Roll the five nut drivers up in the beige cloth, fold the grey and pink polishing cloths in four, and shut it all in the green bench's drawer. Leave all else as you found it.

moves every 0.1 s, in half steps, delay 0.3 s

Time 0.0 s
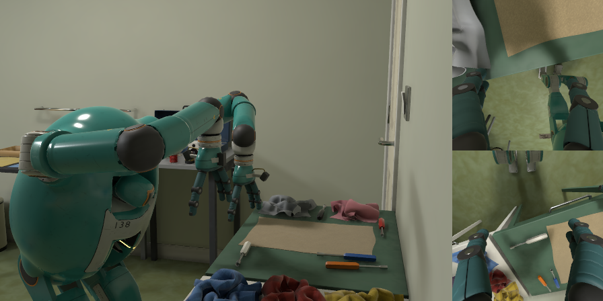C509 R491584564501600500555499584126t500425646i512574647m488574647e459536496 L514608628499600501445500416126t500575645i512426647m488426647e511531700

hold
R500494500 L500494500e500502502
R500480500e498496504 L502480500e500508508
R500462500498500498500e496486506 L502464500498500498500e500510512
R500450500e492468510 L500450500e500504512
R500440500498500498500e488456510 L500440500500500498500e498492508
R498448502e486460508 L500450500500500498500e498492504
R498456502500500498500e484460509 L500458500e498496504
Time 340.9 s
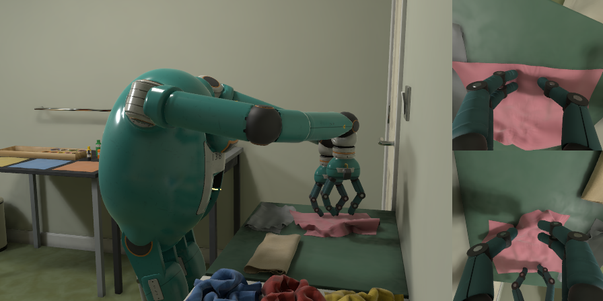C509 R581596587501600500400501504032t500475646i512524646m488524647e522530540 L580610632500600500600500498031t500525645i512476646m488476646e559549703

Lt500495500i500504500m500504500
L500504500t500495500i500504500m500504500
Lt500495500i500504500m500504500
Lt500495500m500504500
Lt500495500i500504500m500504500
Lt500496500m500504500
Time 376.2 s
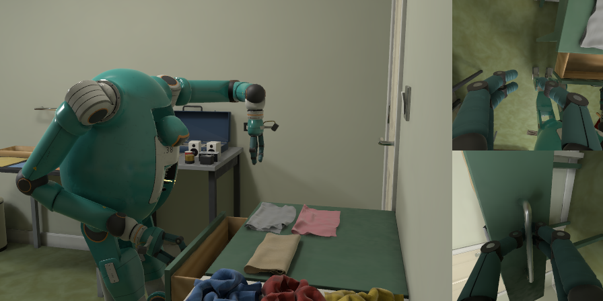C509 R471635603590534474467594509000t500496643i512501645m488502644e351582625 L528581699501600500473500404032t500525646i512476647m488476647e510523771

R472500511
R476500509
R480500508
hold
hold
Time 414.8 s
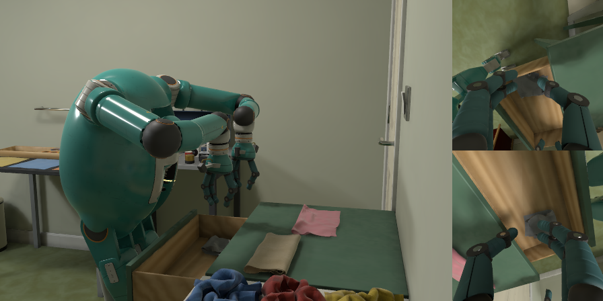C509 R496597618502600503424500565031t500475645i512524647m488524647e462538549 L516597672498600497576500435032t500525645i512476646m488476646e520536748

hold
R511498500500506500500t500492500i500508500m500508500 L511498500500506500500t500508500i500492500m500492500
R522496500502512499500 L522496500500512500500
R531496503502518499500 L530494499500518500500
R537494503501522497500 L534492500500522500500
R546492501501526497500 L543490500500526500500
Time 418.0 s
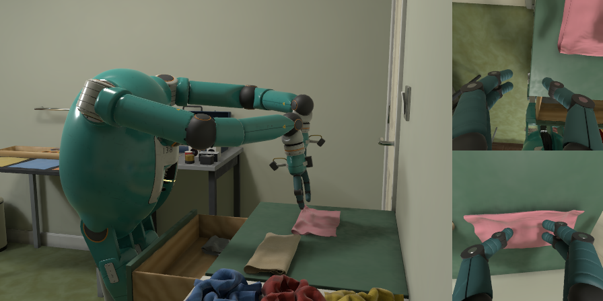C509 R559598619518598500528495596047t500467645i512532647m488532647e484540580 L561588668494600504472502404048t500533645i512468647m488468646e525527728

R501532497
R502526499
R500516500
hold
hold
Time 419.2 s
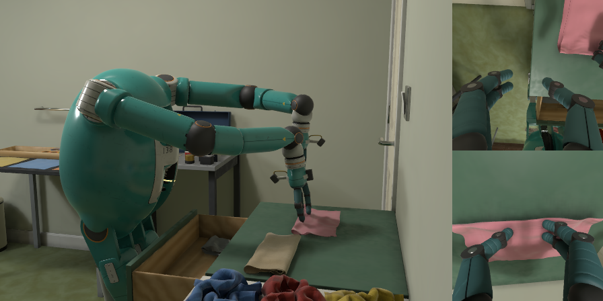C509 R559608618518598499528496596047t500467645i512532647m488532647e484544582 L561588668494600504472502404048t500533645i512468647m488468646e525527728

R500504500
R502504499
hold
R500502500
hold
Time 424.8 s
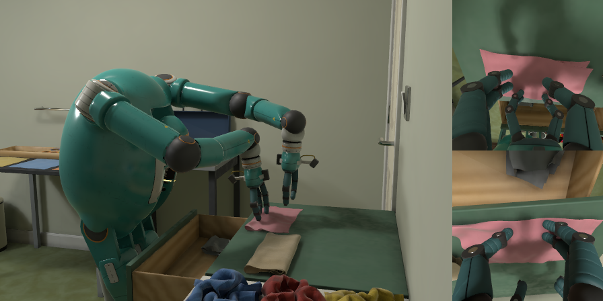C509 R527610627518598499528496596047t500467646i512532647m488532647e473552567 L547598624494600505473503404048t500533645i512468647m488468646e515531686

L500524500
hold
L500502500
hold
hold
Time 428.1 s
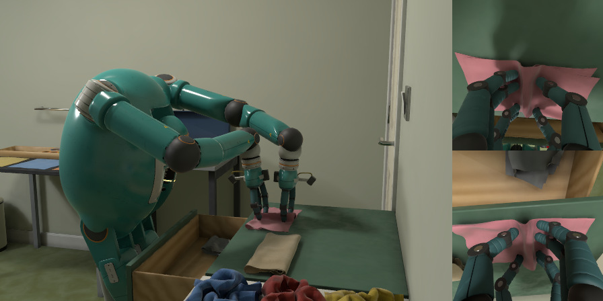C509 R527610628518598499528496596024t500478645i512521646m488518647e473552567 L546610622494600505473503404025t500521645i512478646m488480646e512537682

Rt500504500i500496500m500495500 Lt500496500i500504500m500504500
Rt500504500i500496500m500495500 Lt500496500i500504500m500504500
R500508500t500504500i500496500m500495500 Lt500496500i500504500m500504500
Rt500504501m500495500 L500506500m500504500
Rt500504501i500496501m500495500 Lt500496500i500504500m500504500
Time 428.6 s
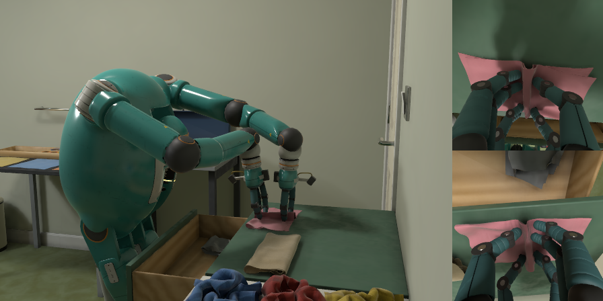C509 R527610628518598499528496596013t500483645i512516646m488511647e473552567 L546610622494600505473503404015t500516645i512483646m488485646e512537682

Rt500505500m500494500 Lm500504501
R500508500t500506499i500496500m500494499 Lt500497501i500503501m500504501
Rt500507499i500495500m500493499 L500508500t500497501i500503501m500505500
R499506498i500495500 Lt500496500i500504500m500507499
Rt500501499i500495500m500497499 L500506500t500495500i500505500m500507499
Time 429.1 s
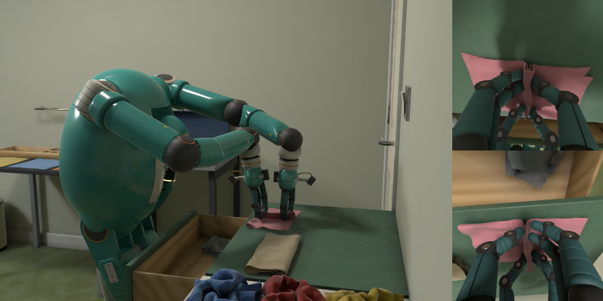C509 R527610628518598499528495596005t500487646i512513647m488506648e473552567 L546610622494600505473503404006t500511645i512487646m488490647e512537682

R501508497t500506498i500497499m500494498 Lt500500499i500505500m500507499
Rt500511496i500493497m500490496 Li500505500m500503499
Rt500516493i500490496m500487494 L501506502t500500499i500506499
Rt500516493i500489496m500486494 Li500506500
R499506496 Lt500499500
Lt500497499i500502499m500505498
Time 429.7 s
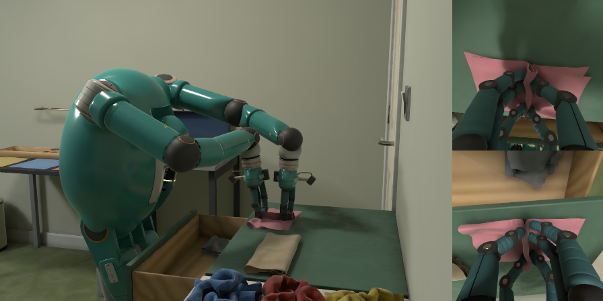C509 R527610628518598500528495596003t500488646i512511647m488505648e473552567 L546610622494600505473503404003t500511646i512490647m488493648e512537682

R499508498 Lt500492496i500505497m500509496
Ri500491496 Lt500487494i500509495m500513494
L500504500t500486494i500510496
Lm500513495
L502506499m500512495
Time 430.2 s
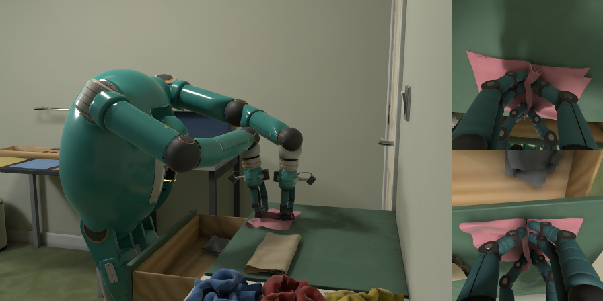C509 R527610628518598499528495596001t500489646i512509646m488505648e473552567 L545610622494600505472503404000t500511645i512493646m488494647e512537682

hold
hold
R499508498
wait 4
R499510498
hold
R499508498
hold
L500508500
L500506500
hold
hold
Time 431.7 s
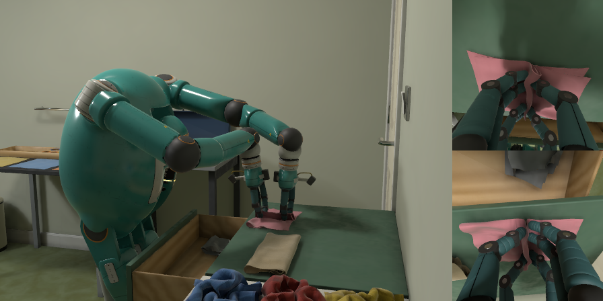C509 R527610628518598499528495596001t500489646i512509646m488505648e473552567 L545610622494600505473503404000t500511645i512493646m488494647e512537682

hold
hold
R499506498
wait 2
R499498498499500503500 L500498500
R497490499 L500488500
R499478498497500503500 L503476501499500503500
R500468500497500503500 L501468502497500503500
R498464501497500503500 L499464503497500503500
R496464501498498505500 L499462503
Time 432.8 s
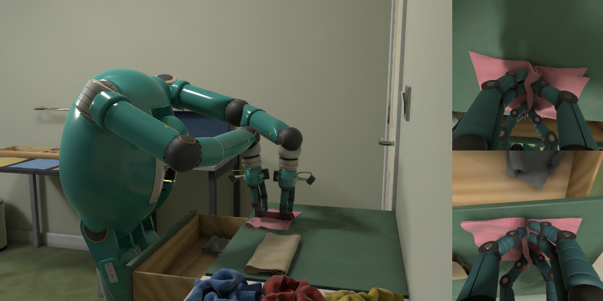C509 R527608627517598499528496596000t500489646i512509646m488505648e474551567 L545608622494600505472503404000t500511645i512493647m488495647e513536683

R496462500498498505500 L498460501499500503500
R495462498497498503500 L497462499499498503500
R492462497498496501500 L496460500499496503500
R492462497 L494460500501496502500
R492462497501496502500 L494462500501496502500
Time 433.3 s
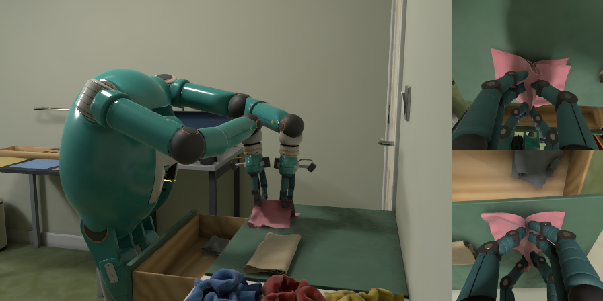C509 R527598627514599496527500596000t500489646i512509646m488505648e477545568 L545598622492600503473500404000t500511645i512493647m488495647e516531686

R492464497501494502500 L495462498500494500500
R492468495 L495464498500494500500
R492468497500496500500 L496468500500496500500
R495474498 L496474500500496500500
R495482498 L497480499
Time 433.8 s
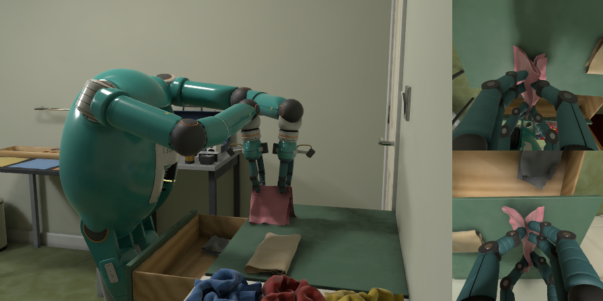C509 R525587626514599496523500597000t500489646i512509646m488505648e477540566 L543587622491600502477500403000t500511645i512493647m488495647e517525688

R496492500501498502500
R498498501 L500498500
hold
hold
hold
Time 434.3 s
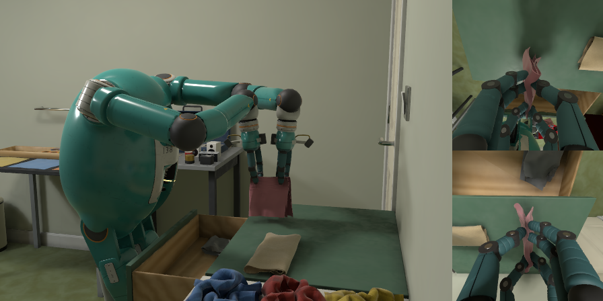C509 R524582625514599497521500598000t500489646i512509646m488505648e477537565 L543581622491600502479500402000t500511645i512493647m488495647e518523688

hold
hold
hold
hold
hold
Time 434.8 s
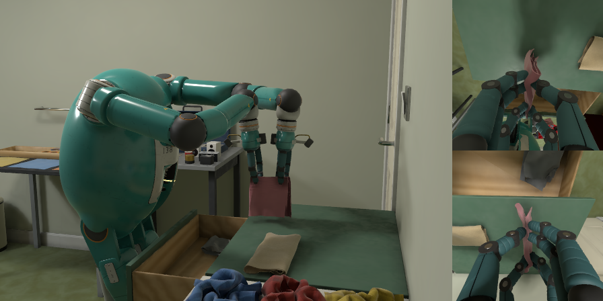C509 R524582625514599497521500598000t500489646i512509646m488505648e477537565 L542581622491600502479500402000t500511645i512493647m488495647e518523689

hold
hold
hold
hold
hold
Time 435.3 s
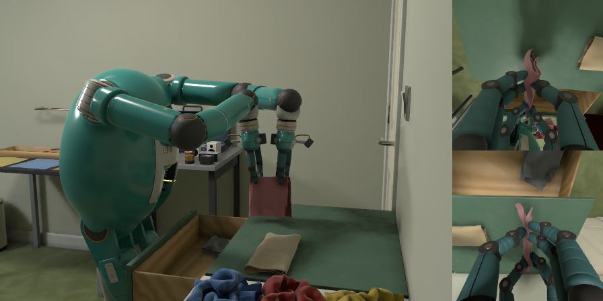C509 R524582625514599497521500598000t500489646i512509646m488505648e477537565 L542581622491600502479500402000t500511645i512493647m488495647e518523689

hold
hold
hold
hold
hold
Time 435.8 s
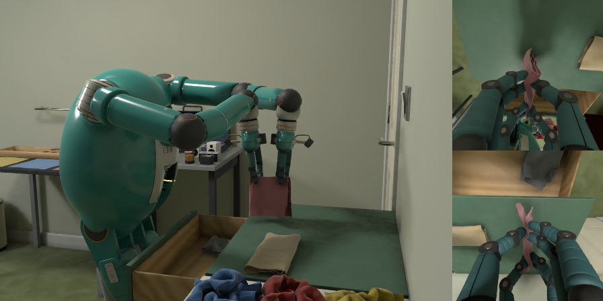C509 R524582626514599497521500598000t500489646i512509646m488505648e477537565 L542581622491600502479500402000t500511645i512493647m488495647e518523689

hold
hold
hold
hold
R497500497500498500500 L498500501500496500500
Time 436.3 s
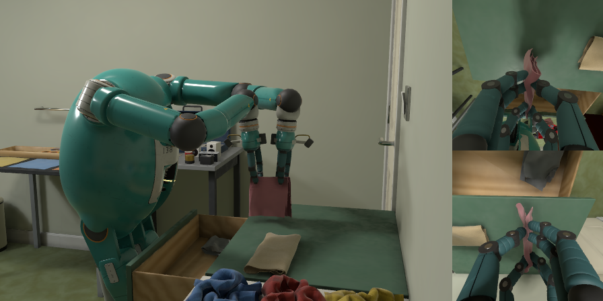C509 R524582626514599497521500598000t500489646i512509646m488505648e477537565 L542581622491600502479500402000t500511645i512493647m488495647e518523689

R494500496500494500500 L496500501500492500500
R493500494500490500500 L494500502500492500500
R492500495500490500500 L494500500500490500500
R491500493500490500500 L494500500500488500500
R491500493500488500500 L492500501500488500500
R490500491500486500500 L490500502500486500500
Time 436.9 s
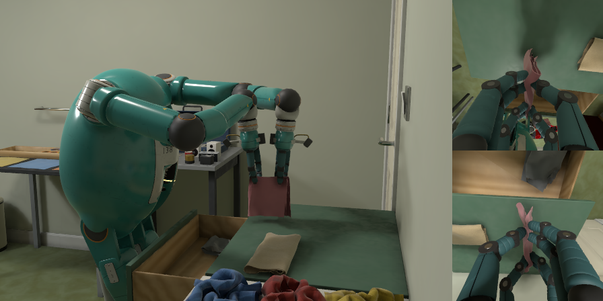C509 R523581624514599497516500599000t500489646i512509646m488505648e476537563 L541581622491600501484500401000t500511645i512493647m488495647e518523690

R488498492500484500500 L488498503501484502500
R488498492500484500500 L487498501501484502500
R487498490500484500500 L487498501500484500500
R487498488500482500500 L486498501498482501500
R485498489500480500500 L486498501498480501500
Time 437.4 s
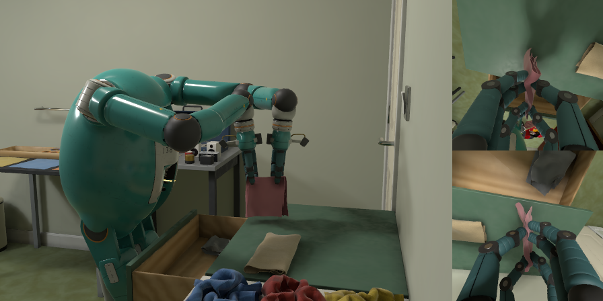C509 R520581623515599499503500600000t500490646i512508646m488505648e473537559 L539581622490600501497500400000t500511645i512493647m488495647e519524692

R484500487500478500500 L484500502500478500500
R482500486500478500500 L481500501500478500500
R482500486500478500500 L478500500500478500500
R482500488500478500500 L478500500500478500500
R482500486501478502500 L479500502500476500500
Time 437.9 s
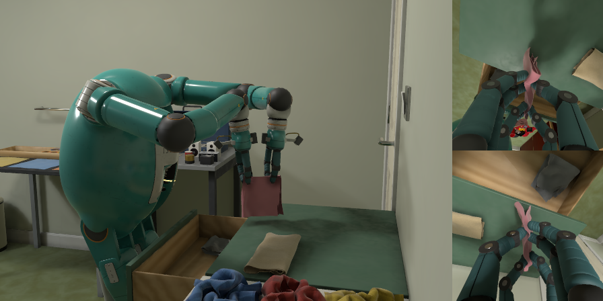C509 R516581619515599502484501599000t500490646i512508646m488505648e469536554 L534580622490600498515500401000t500511645i512493647m488495647e520524695

R483500485501478502500 L477500501500476500500
R483500485500478500500 L477500501500478500500
R482500486500478500500 L478500500501478502500
R482500486500478500500 L478500500499478503500
R482502486500478500500 L477500501498478501500
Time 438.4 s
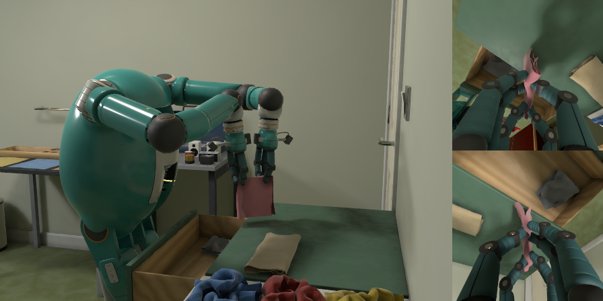C509 R511581616514599505464500593000t500490646i512507645m488505648e464536549 L528580622492600496536500407000t500511645i512493647m488495647e521525698

R482502488501478502500 L475502501500478500500
R480502488501478502500 L472502500503478501500
R480502486501478502500 L471502498503478503500
R480504486503478501500 L471502498501478502500e500512500
R480504486503476501500 L470504499501478502500
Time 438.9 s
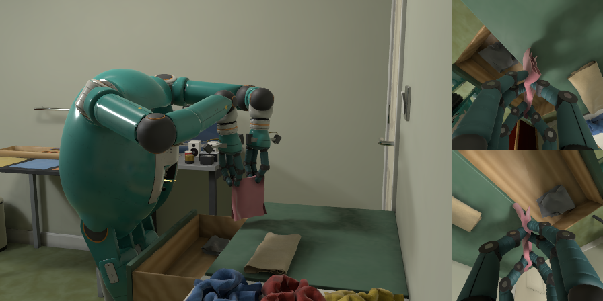C509 R506581612512599508445500584000t500490646i512507645m488505648e458535545 L522581622492600495555500417000t500511645i512493647m488495647e522526699

R482502488501478502500 L470504501501478502500
R482500488501478502500 L472502500501478502500
R480504488503478503500 L472504500501476502500
R478506487503478503500 L467506498503478503500
R476508488501478504500 L465508499503478503500
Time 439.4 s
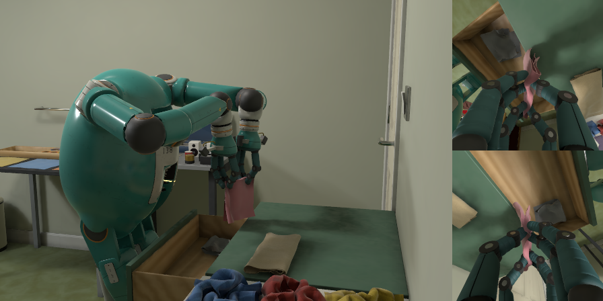C509 R501582609509599512429498570000t500491646i512507645m488505648e453534541 L514581622492599494571502430000t500511645i512493647m488495647e521528699

R477510490501478504500 L463510499502478506500
R476510492502478506500 L463510499502478506500
R475510491502478506500 L463510497502478506500
R475512491502478506500 L463510497502478506500
R473512491504478505500 L461512498502478506500
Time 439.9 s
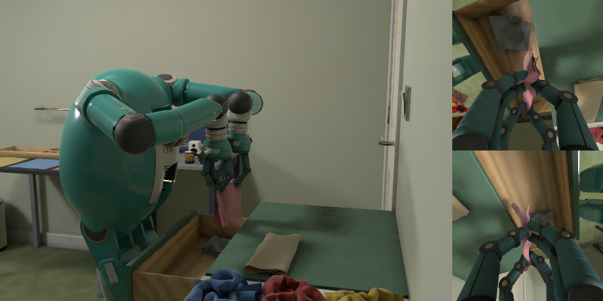C509 R495584606503599515416495554000t500491646i512507645m488505648e447535538 L505583622489599494584506447000t500511645i512493647m488495647e521531698

R473512491504480505500 L461514500502480506500
R472518494503482507500 L460518501503482507500
R471524498504486509500e488502496 L460526503504486509500
R468534502504490511500 L462534506504492511500
R465540505503496514500 L464540508505496513500
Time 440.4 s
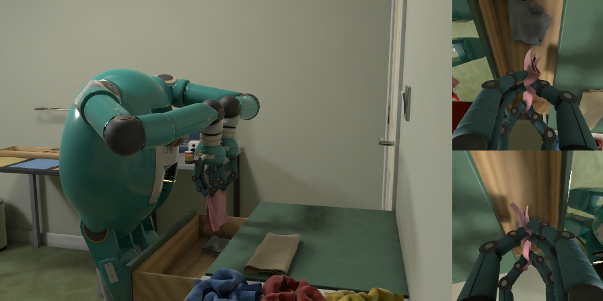C509 R487587604495598518407489536000t500491646i512507645m488505648e442535535 L494587621486599494593511465000t500511645i512493647m488495647e519534696

R464542508504498516500 L464540508506496515500
R468538506503498514500 L467538509504498516500
R470536505505498513500 L469536508503498514500
R472534505505498513500 L472534506504498511500
R476532505503498512500 L477532507504498511500
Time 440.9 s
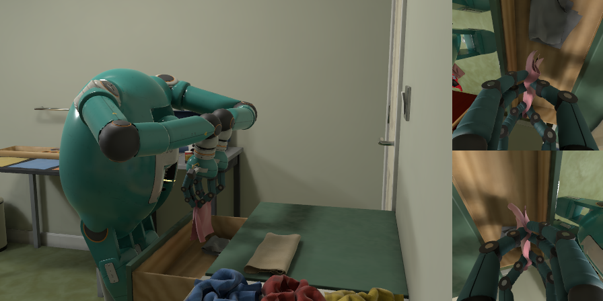C509 R478596605482596521407477529000t500491645i512507645m488505648e440540535 L483596622475597497593524472000t500511645i512493647m488495647e517543696

R481532505502500510500m500486493 L481530505503500512500
R483530505504500509500 L483530507502500510500
R484526504504500509500 L485526506504500509500
R488522503502500510500 L487524505503500507500
R490520502501500508500 L491520504502500506500
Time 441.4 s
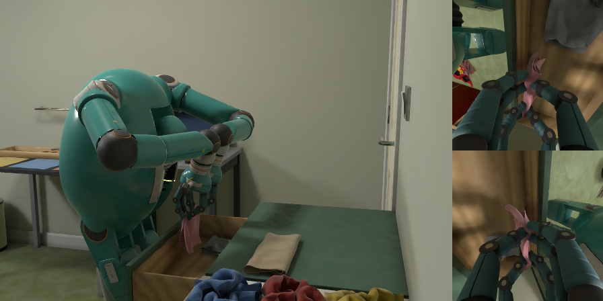C509 R471605606472593523410467527000t500491645i512507645m488505648e438544536 L477604624465594500590534474000t500511645i512493647m488495647e515549696

R494512500 L494512502501500504500
hold
hold
R500500500
hold
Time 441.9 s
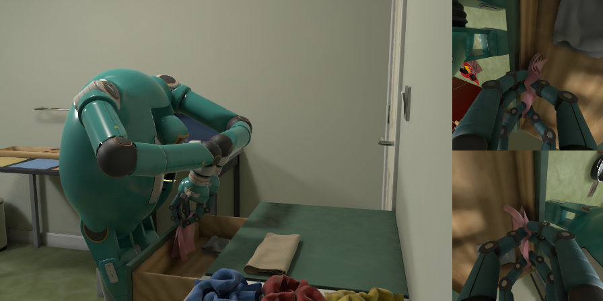C509 R468610607466591525412460526000t500491645i512507645m488505648e438548537 L474610625459591502588540475000t500511645i512493647m488495647e513553696

hold
hold
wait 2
R498502501501500502500 L499502503501500502500
R496506500501500504500 L494506502500500504500
R492510501502500506500 L493510503500500506500
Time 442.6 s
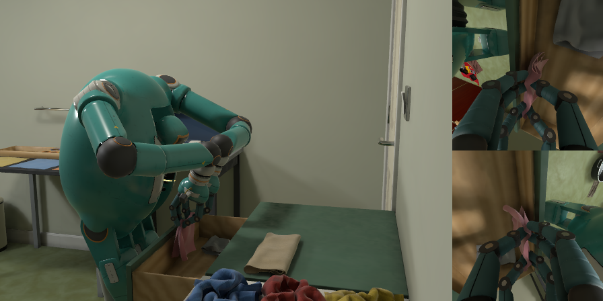C509 R468610607466591525412460526000t500491645i512507645m488505648e438548537 L474610625459591502588540475000t500511645i512493647m488495647e513553696

R492512501502500506500 L493512503502500506500
R492514501502500506500 L491514504503500507500
R493516503502500506500 L491514504503500507500
R502514499 L503514501
R517512493 L516512496499500498500
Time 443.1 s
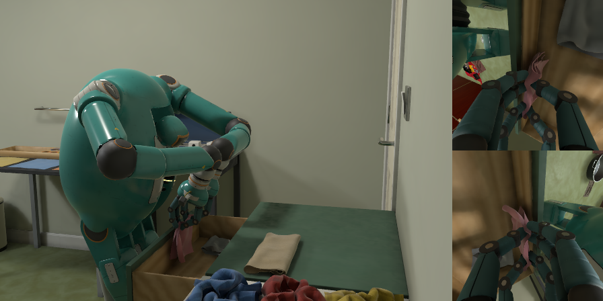C509 R466613608462588527414455525000t500491645i512507645m488505648e438550538 L472612626454589503586545475000t500511645i512493647m488495647e512556697

R525512492499500498500 L525512492
R527512492499500496500 L529512493499500496500
R527512492499500496500 L528512494
R525512492499500496500 L525512492499500496500
R522516491498500494500 L523516493497500493500
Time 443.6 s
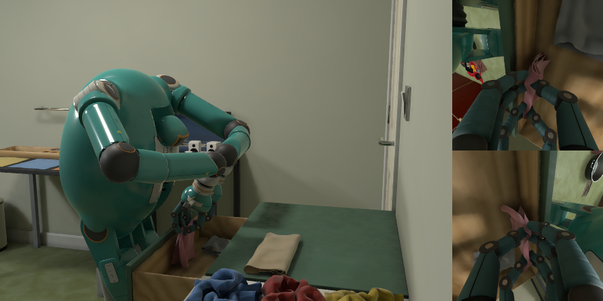C509 R470616607461588527414455525000t500491645i512507645m488505648e440552540 L476616625454589503586545475000t500511645i512493647m488495647e511557696

R520520492496500491500 L521520494496500491500
R519524493496500489500 L519522495498500490500
R517524493497500488500 L519524495497500488500
R517524493498500490500 L519524495496500489500
R517524493496500491500 L519522495496500489500
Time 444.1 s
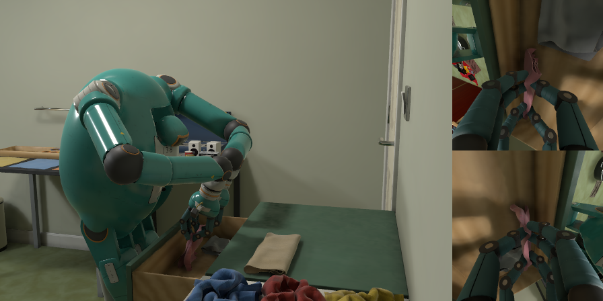C509 R476620605466591525412460525000t500491645i512507645m488505648e441553541 L481620623459591502588540474000t500511645i512494647m488495647e511556696

R517524493496500489500 L519522495497500488500
R517524495497500488500 L517524495498500490500
R517524495498500490500 L518524497496500491500
R517524493496502491500 L518524497496498491500
R517524493496502491500 L517524495496498491500
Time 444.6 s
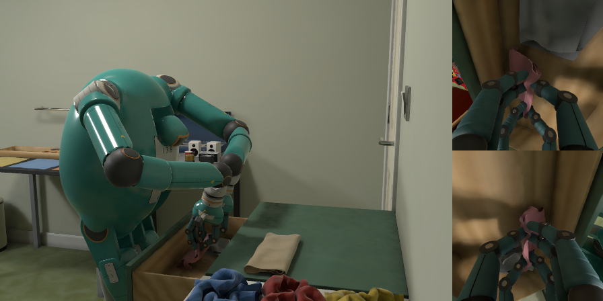C509 R481628603476595523408471526000t500491645i512507645m488505648e441556542 L487627621469595499592530473000t500511645i512494646m488495647e510557694

R515524494496500491500 L516524496498500490500
R513522495497500493500 L516522496499500492500
R513520495497500493500 L514518497497500493500
R511518496497500493500 L512516497497500493500
R509514496498500494500 L510516498498500494500
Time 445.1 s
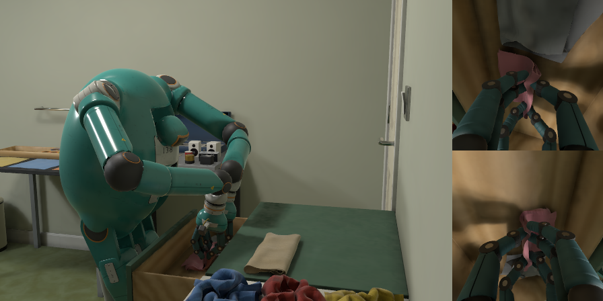C509 R486634602484597520406479527000t500491645i512506645m488505648e441558543 L492634620477597497594521473000t500511645i512494646m488495647e509558694

R509512494499500496500 L508514499499500496500
R507510495499500496500 L506510500499500496500
hold
L500502500
hold
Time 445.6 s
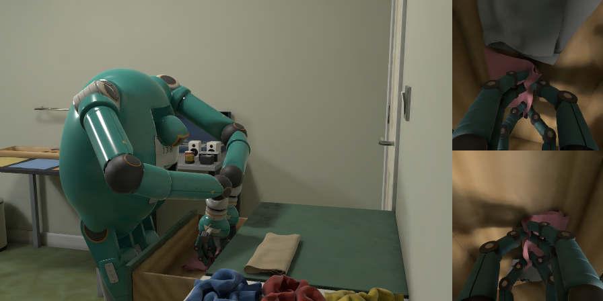C509 R489638601489598519405484527000t500491645i512506645m488505648e441560544 L494637619482598495595516472000t500511645i512494646m488495647e509559694

hold
R502500499498500494500 L503498501500500494500i500509496
R506498498498500490500t500507496i500499499m500493496 L504498500498500490500t500493496i500504497m500505497
R505498496497502488500t500496499i500507501m500505498 L506498500496500489500t500503499i500494499m500493499
R505498496495502487500t500489500i500513502m500514499 L506496498495500487500t500510500i500487500m500486499
R506498498495500487500t500487500i500513501m500515499 L506496498497500486500t500511501i500486501m500485500
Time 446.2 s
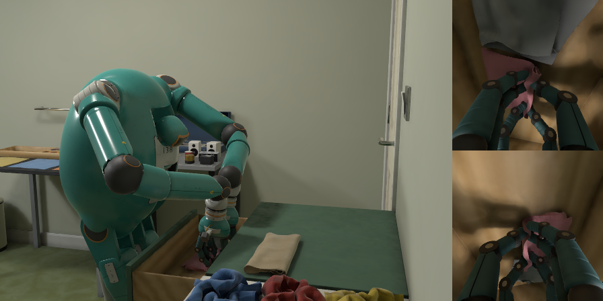C509 R490638601493598518405488527000t500491645i512506645m488505648e440560543 L495638619486599494595512472000t500511645i512494646m488495647e509559694

R506498500497500486500t500490501i500509501 L506496498497500486500
R506498498497500486500t500496500m500506500 L506498498495500487500i500495501m500495501
R506498498497500486500m500502500 L506498498495500487500t500501500i500499500
R506498498495500487500 L506498498497500486500
R506498498495500487500 L506498498497500486500
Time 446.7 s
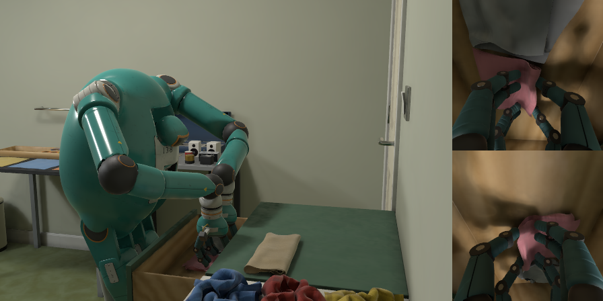C509 R491637600505599514404501528024t500479645i512520647m488520646e436559542 L497637618498600490596499472024t500521646i512480647m488480647e510557694

R507498497497500488500 L504498499497500488500
R506498498498500490500 L506498498498500490500
R504498499497500493500 L504498499498500494500
hold
hold
